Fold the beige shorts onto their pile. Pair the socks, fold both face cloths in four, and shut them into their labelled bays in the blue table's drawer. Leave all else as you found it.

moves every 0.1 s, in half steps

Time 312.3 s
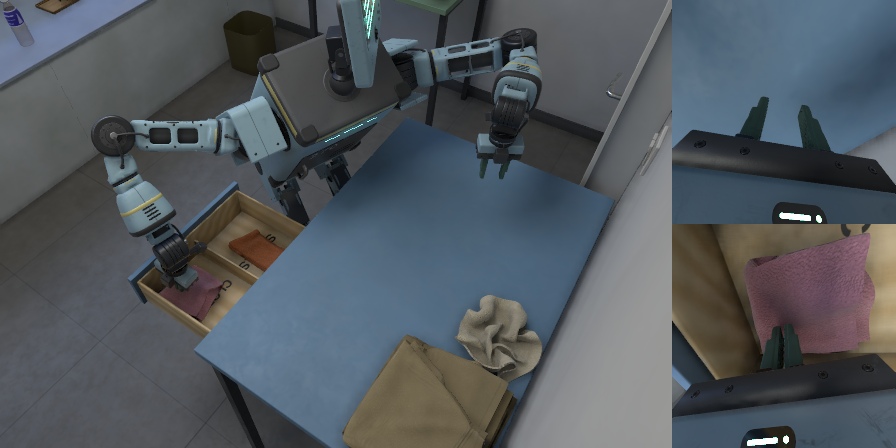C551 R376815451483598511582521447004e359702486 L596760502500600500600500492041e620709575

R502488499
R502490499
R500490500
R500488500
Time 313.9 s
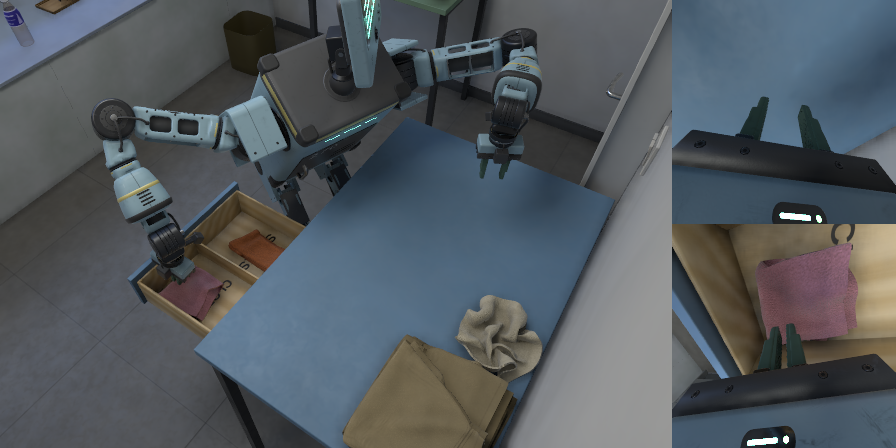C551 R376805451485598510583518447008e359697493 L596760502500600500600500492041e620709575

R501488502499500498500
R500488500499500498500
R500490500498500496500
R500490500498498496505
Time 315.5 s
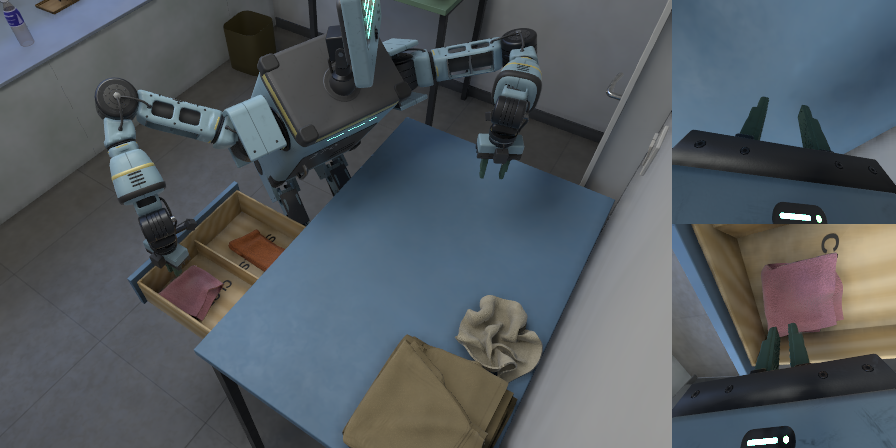C551 R377796452492600505585509448013e361691503 L596760502500600500600500492041e620709575

R501490502497500499500
R500490500498500496500
R498488501
R498488501499500498500
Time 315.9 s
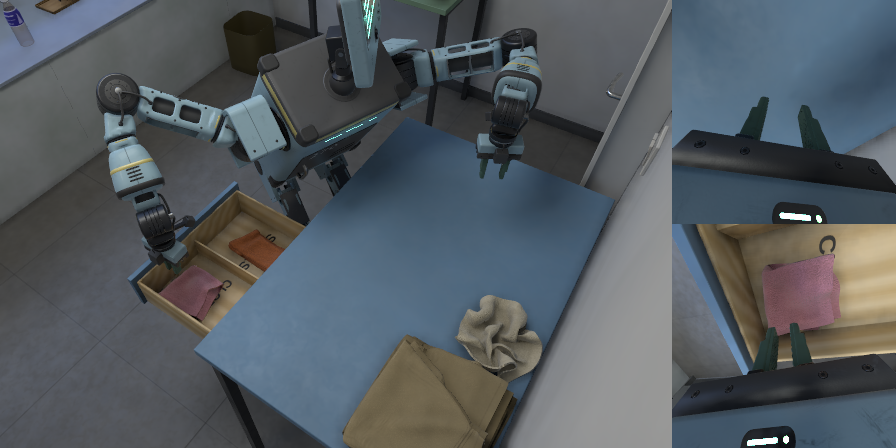C551 R377793452494600504585507448017e361690506 L596760502500600500600500492041e620709575

R501490502498500496500
R501490502e497502520
R499488503499498498500
R499488503499498498500
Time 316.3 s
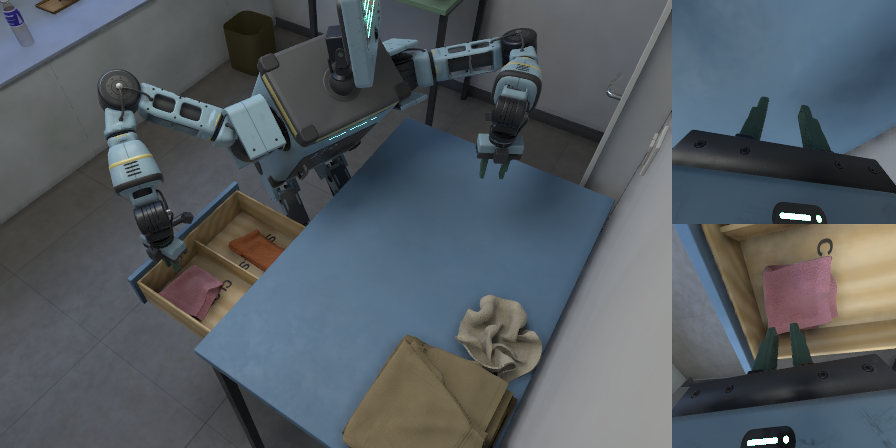C551 R377791453496600503585505448017e361690510 L596760502500600500600500492041e620709575

R501488502498500496500
R500490500
R500490500499500498503
R500488500499500498500
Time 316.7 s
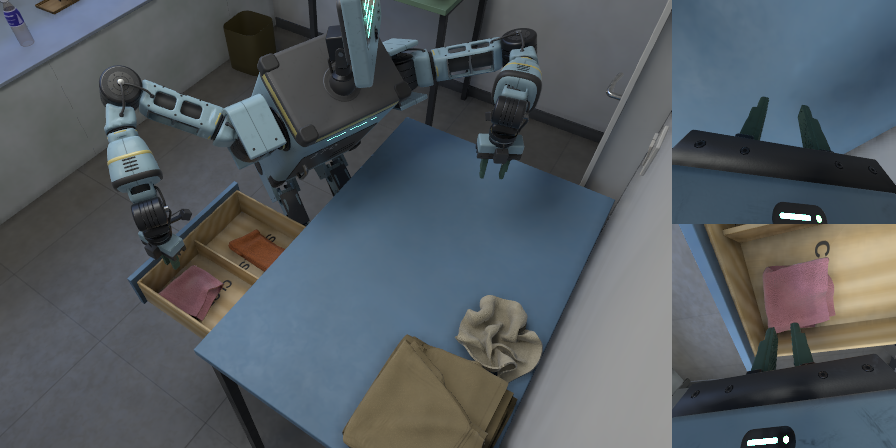C551 R377788453497600502586503448020e361689512 L596760502500600500600500492041e620709575

R501488502498500496500
R499490503
R499490503499498498500
R499488503497498499500
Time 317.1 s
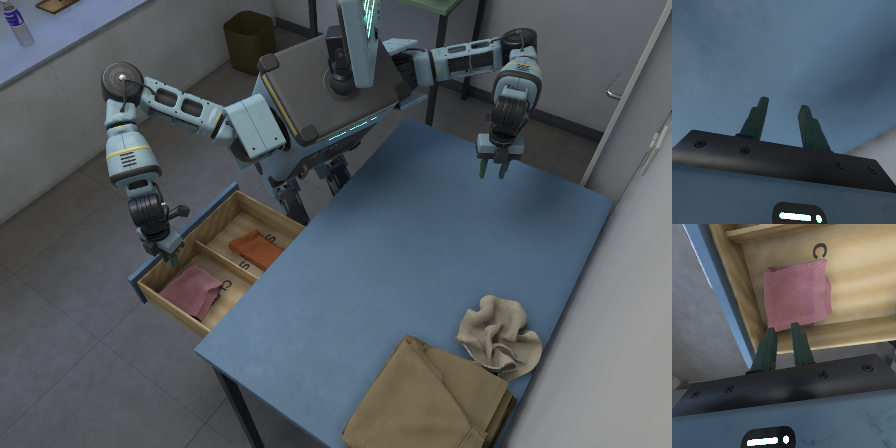C551 R377786454499600501586501449020e362689515 L596760502500600500600500492041e620709575

R501490502
R500494500499500498500
R500498500
hold
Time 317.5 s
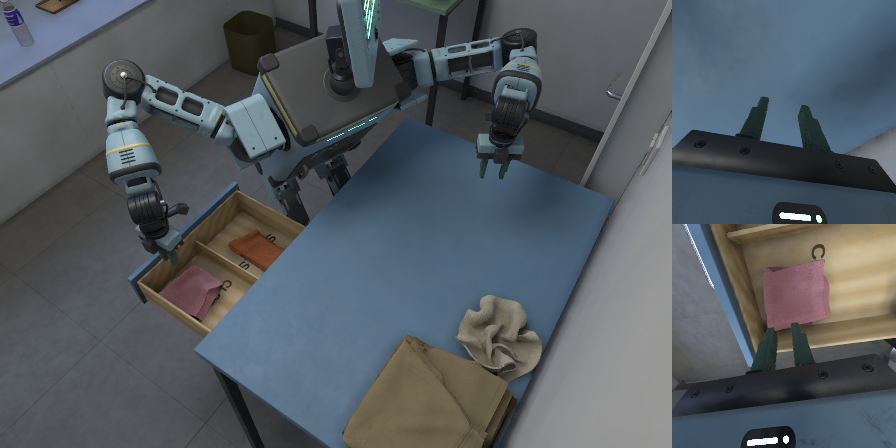C551 R377785454500600500586500449020e362688517 L596760502500600500600500492041e620709575

hold
R506478499498500501500
R513456495494502501505e506494528
R522438490491502500500e490532549
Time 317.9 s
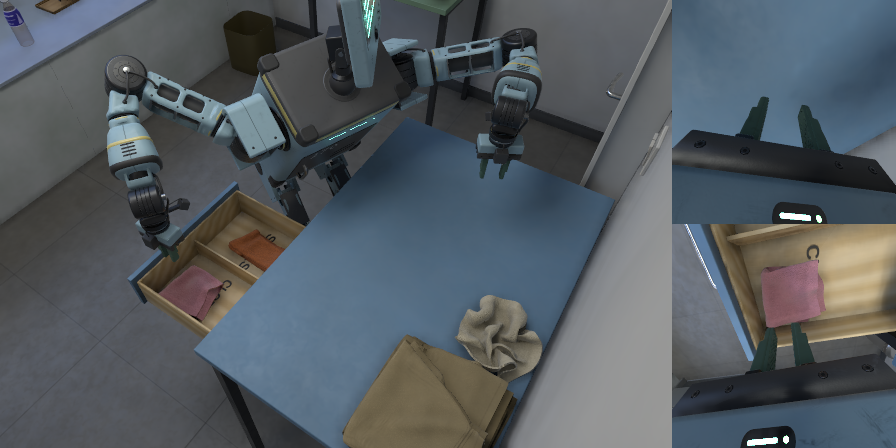C551 R379778453499600497586499448025e363687520 L596760502500600500600500492041e620709575

R529430487489502501509e476570552 L500500500
R538430482487502500500e472580533
R548430476487502500504e472576506
R560440468488500499500e468572470
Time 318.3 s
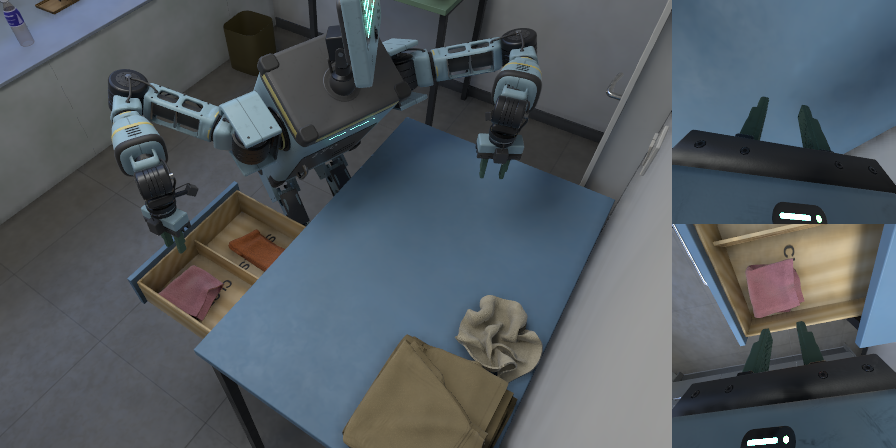C551 R388763449499599487585494447034e358702527 L596760502500600500600500492041e620709575

R569454460487500498504e476546443
R579466453489502497500e485514422
R588474448491502496500e493498404
R593480450491498496500e500498395
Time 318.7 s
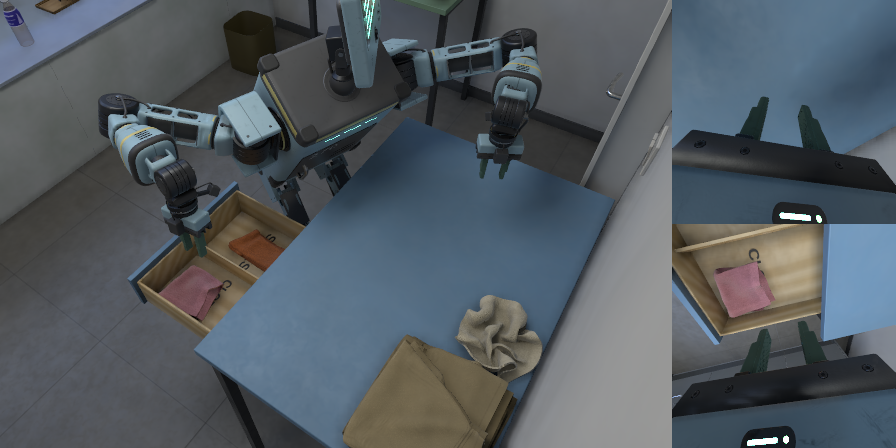C551 R405756439501598479584488447038e354708511 L596760502500600500600500492041e620709575

R593486454491496496500e505502395
R592490464494488497500e512512391
R594492472496480497503
R599494476499478498500
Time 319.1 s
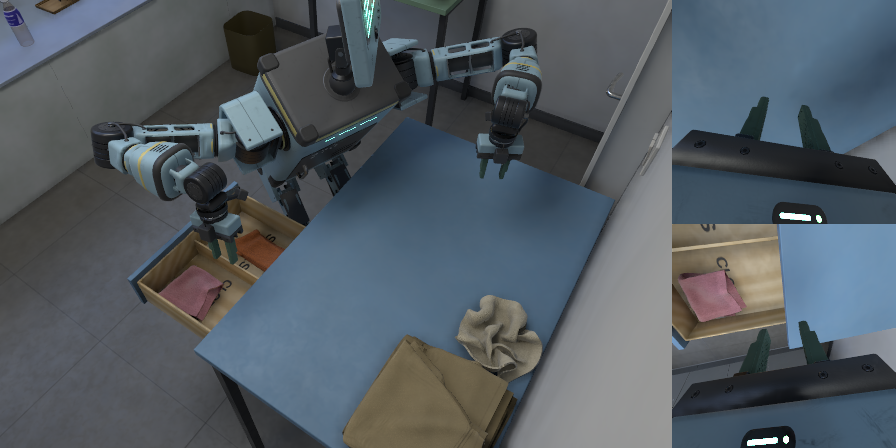C551 R425754431505597476589485457041e356710487 L596760502500600500600500492041e620709575

R600494480499478498500
R601496484499476498500
R601496489499476498500
R603496489499478498500
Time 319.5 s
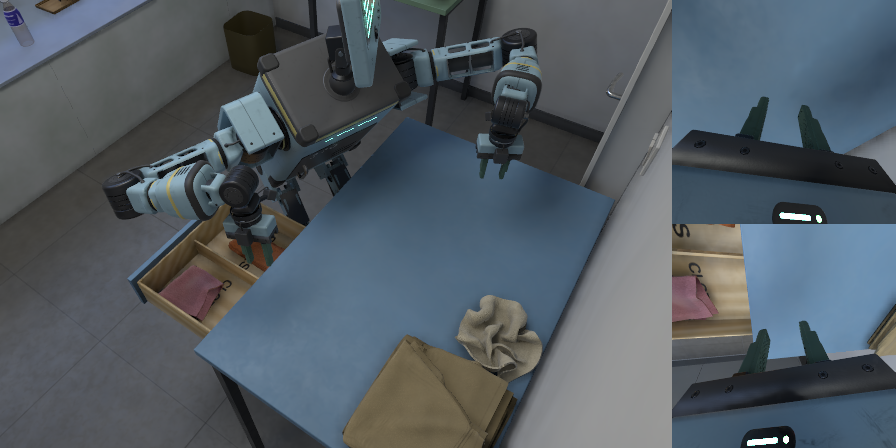C551 R447753428510597477595484472041e368724459 L596760502500600500600500492041e620709575

R605496488499478498500e613582384
R606498490499476498500e606546411
R603498489497474499500e595512432
R599500490498472501500e585492447
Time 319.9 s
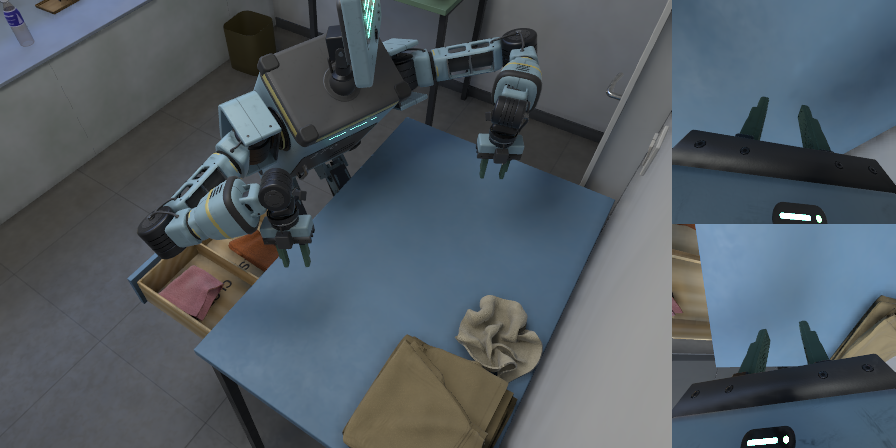C551 R469752425514597479598483490041e391735438 L596760502500600500600500492041e620709575

R598504488498470501500e579482457
R598506488496466500500e574482464
R596508489496466500500e577488470
R596510489496466500500e577496474
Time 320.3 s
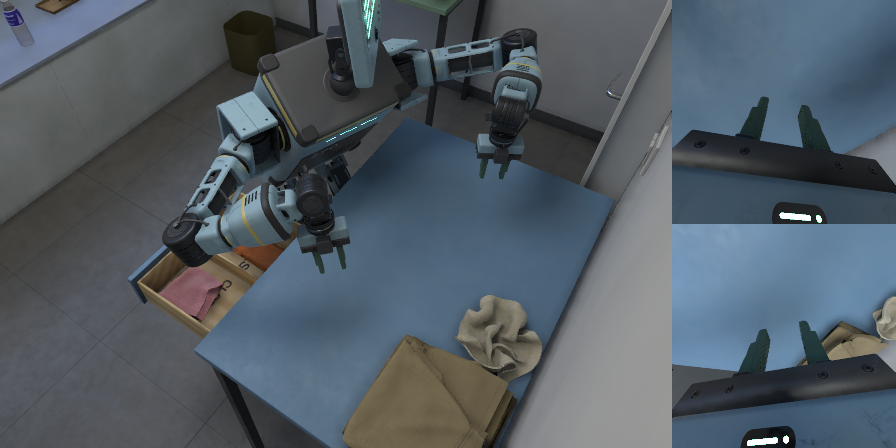C551 R490754423518596481598485514041e408732430 L596760502500600500600500492041e620709575

R595512487496466500500
R594514485498466501500
R593516486498466501500
R592518484494466501500
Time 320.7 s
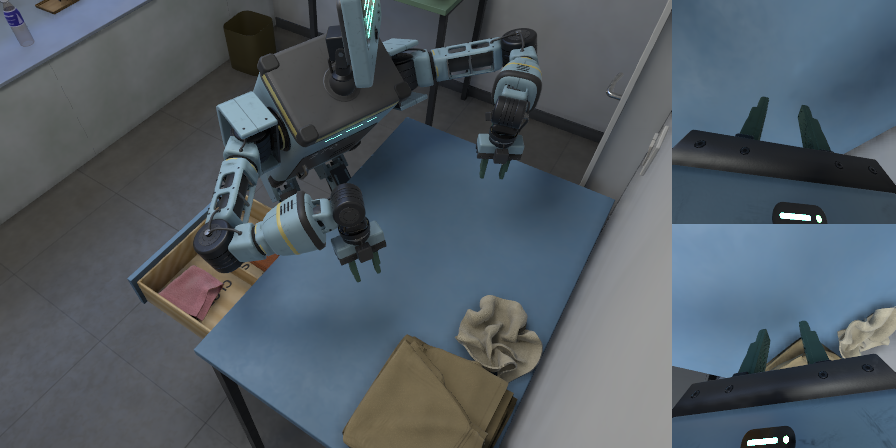C551 R511757419521596484591486539041e426733426 L596760502500600500600500492041e620709575

R591520483491466500500
R590526481491466500500
R589534479490468503500
R582538479490470503500
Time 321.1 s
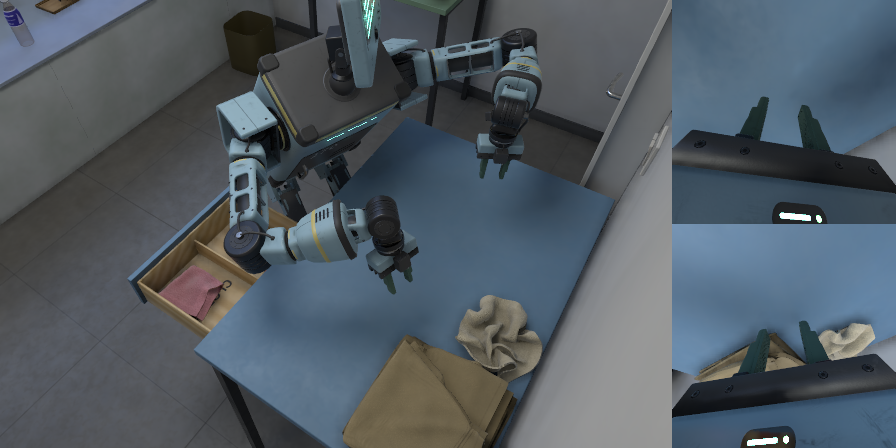C551 R530763415523596483579492561041e442734426 L596760502500600500600500492041e620709575

R573536479491472500500
R558534482493476499500
R546528484494482501500
R527516490496490500500
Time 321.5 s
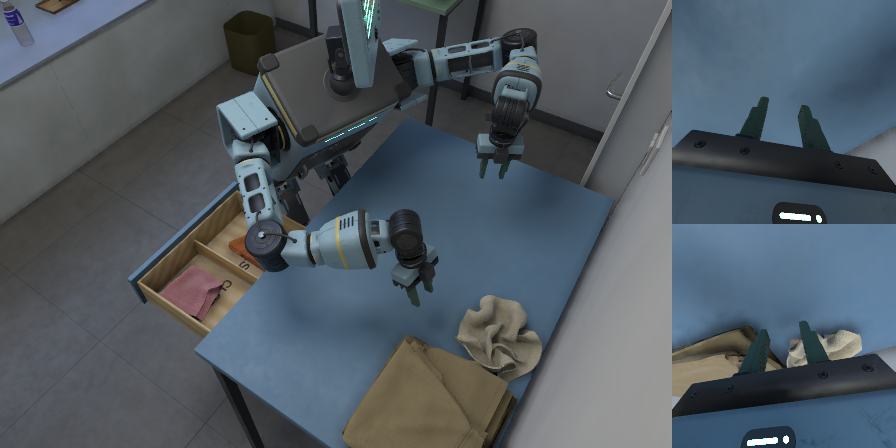C551 R541769412524595483569496572041e453736428 L596760502500600500600500492041e620709575

R512504496
hold
R498500501500500500500
hold
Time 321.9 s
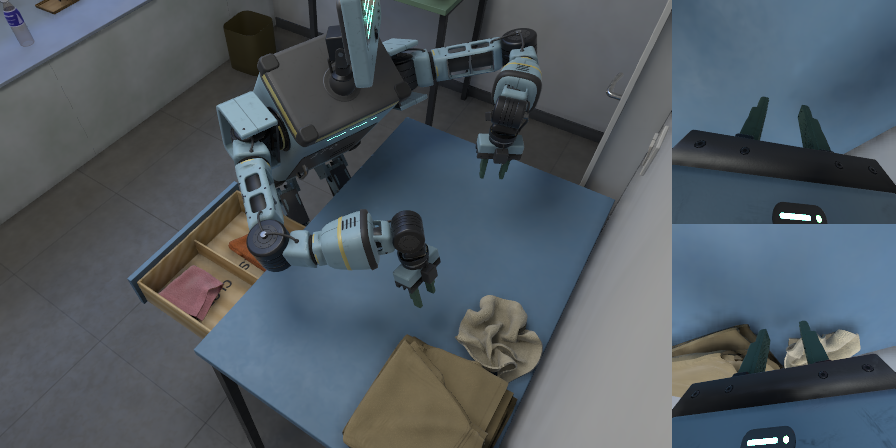C551 R542770411525595482568496573041e454736428 L596760502500600500600500492041e620709575

R503506496498498496500
R507512492493496492497
R511518487490494490500
R516524482487492484500
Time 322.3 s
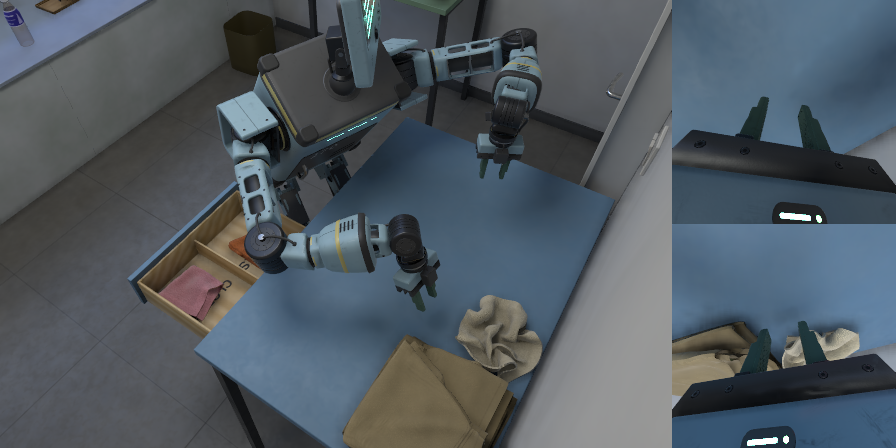C551 R544772410530593479566496575038e453738428 L596760502500600500600500492041e620709575

R521528480483490482500
R523528479482488480497
R523526479481488478500
R523524479481488478500
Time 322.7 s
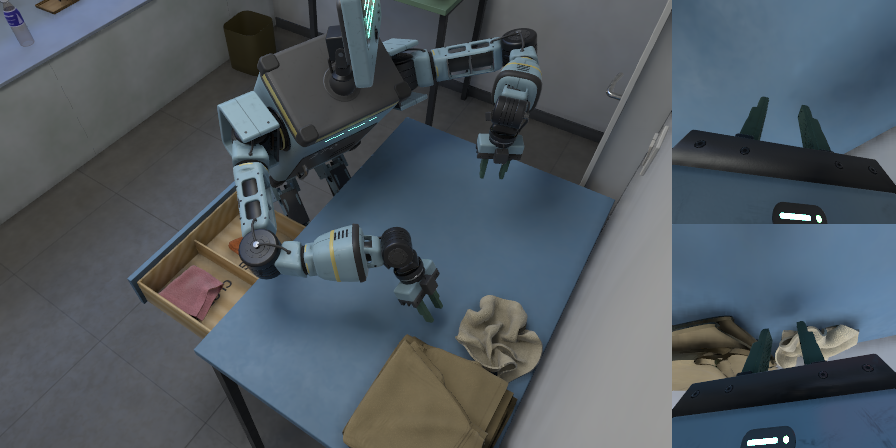C551 R549778404547583469558498582035e448744428 L596760502500600500600500492041e620709575

R523522479482488480500
R523520479484490484500
R524516480489494488500
R525514479
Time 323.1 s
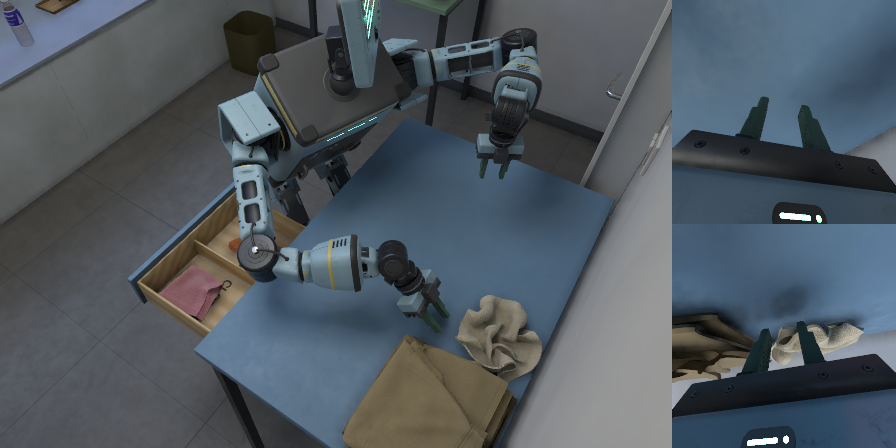C551 R554782400557574464553500585035e446749428 L596760502500600500600500492041e620709575

R526512481
R524510482
R523506483
R521502484
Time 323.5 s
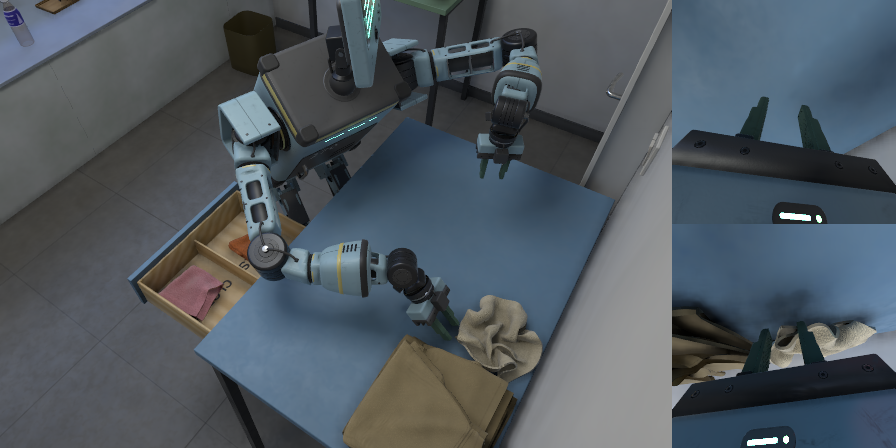C551 R559784396557574465553500585035e452749430 L596760502500600500600500492041e620709575

R521500484
R521500484
R518500488
R517500489
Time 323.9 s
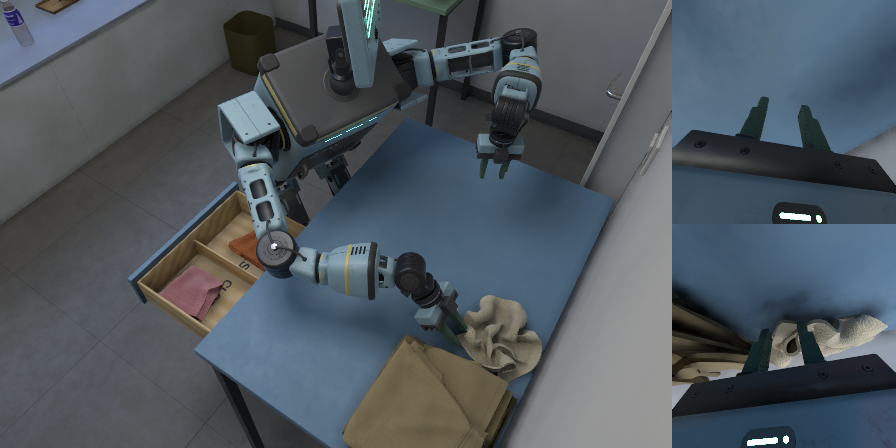C551 R563785393557574465553500585035e457748431 L596760502500600500600500492041e620709575

R513500491
R510500493
R507500496
hold
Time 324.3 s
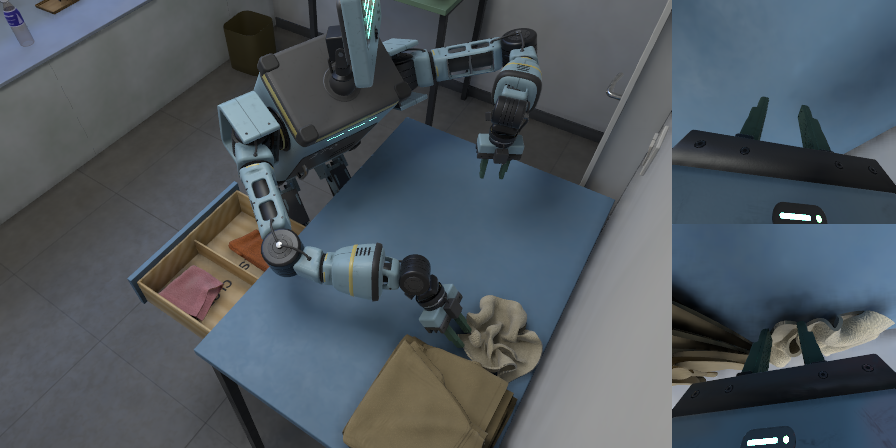C551 R565785392557574465553500585035e460748431 L596760502500600500600500492041e620709575

hold
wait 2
R500504500
R500506500
R500506500500500500497
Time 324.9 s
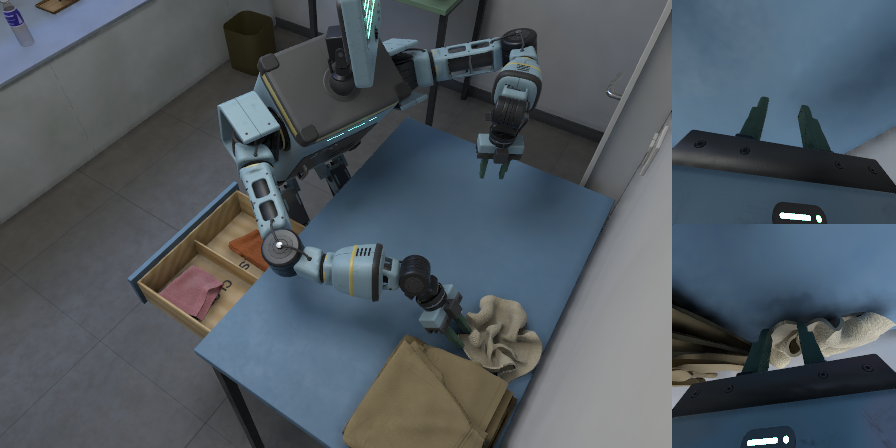C551 R565785392557574465553500585035e460748431 L596760502500600500600500492041e620709575

R500506500500500500496
R500508500
R500506500500500500503
hold
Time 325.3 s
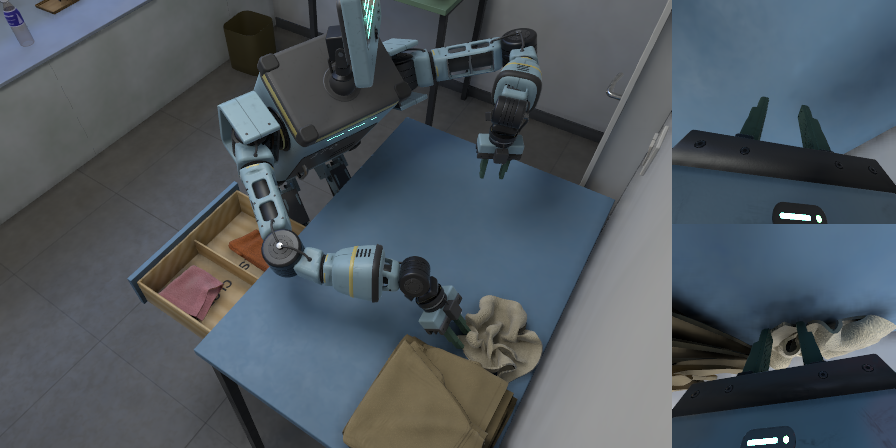C551 R565787392557574465553500585034e460749432 L596760502500600500600500492041e620709575

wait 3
R500502500
R500504500
R500506500
R500508500
R500508500500500500494
hold
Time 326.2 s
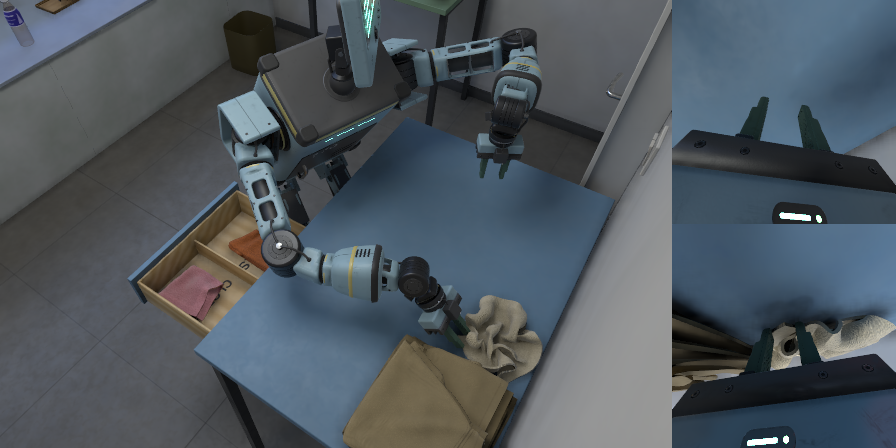C551 R565787392558574464553500585029e459749432 L596760502500600499600500492041e620709575

hold
hold
R500508500501500502494
hold
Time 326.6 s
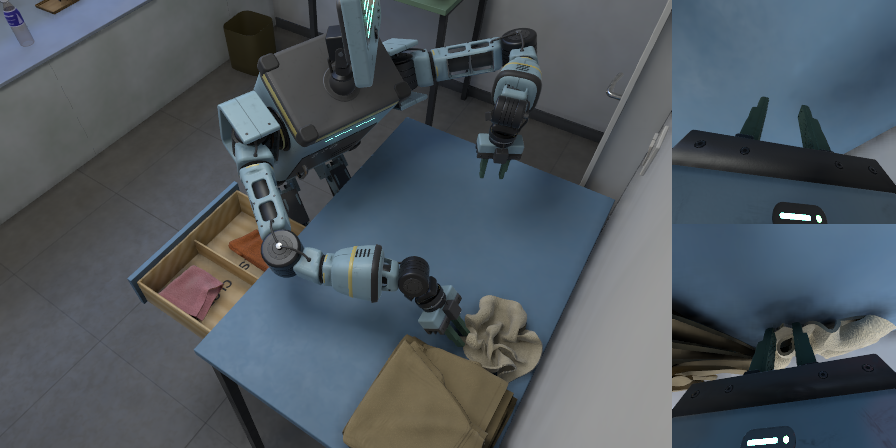C551 R565787392557574464553500585023e459749432 L596760502500600499600500492041e620709575

R499510498501500502493
hold
R500508500
hold
R500508500501500502494
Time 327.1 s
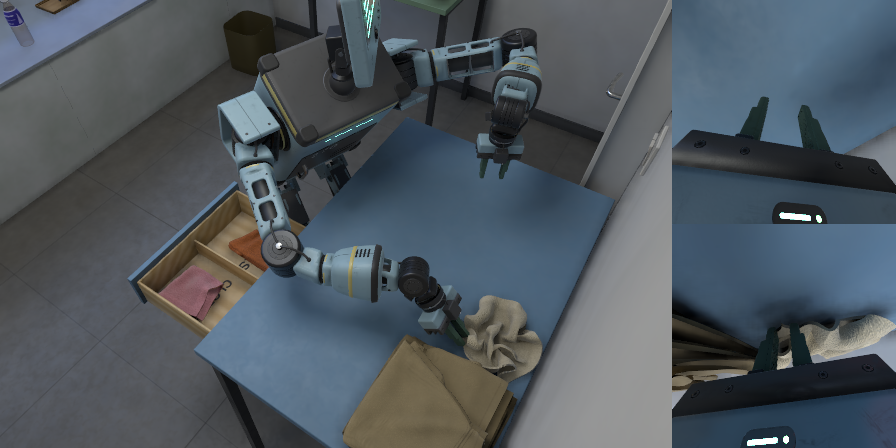C551 R565787392557574464553500585017e459749432 L596760502500600499600500492041e620709575

hold
hold
hold
R502508499501500502496
hold
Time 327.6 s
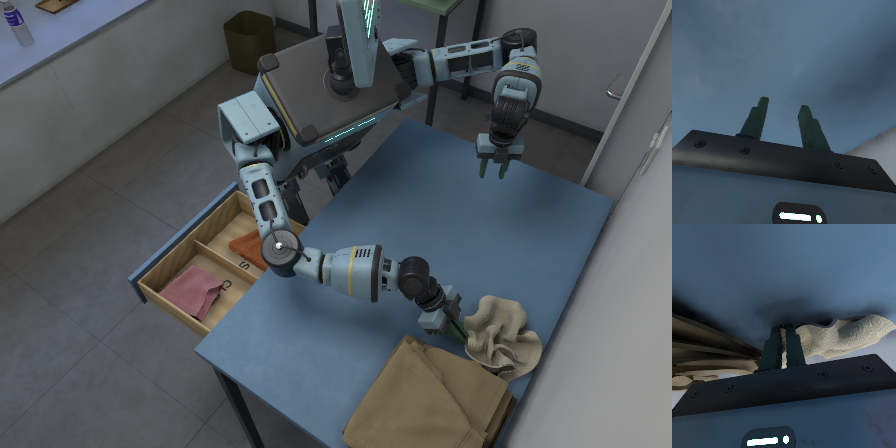C551 R565787392557574465553500585007e459749432 L596760502500600499600500492041e620709575

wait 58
R502504499
R502506499
R500502500500500500495
R500498500
